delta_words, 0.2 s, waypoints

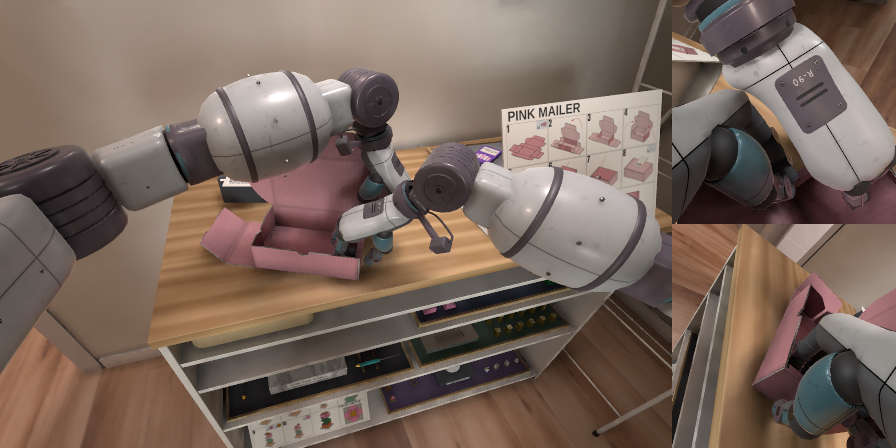R 54 484 456, 4 98 20, -98 0 19, 13, tips 21 47 151, 30 81 153, 6 81 154. L 67 438 520, -36 92 14, -90 -38 20, 0, tips 17 -44 154, 29 -52 148, 5 -62 154. Base. Head 0 41. Camera 513, 0 65 76, 100 0 0

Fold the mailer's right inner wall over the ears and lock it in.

R left 1 down 2 away 4 ccw 1 open 7t501492501i500499501m500499500 L left 7 down 21 away 4 tipaway 0t505488497i500490505m500503500 B500500500 E503499
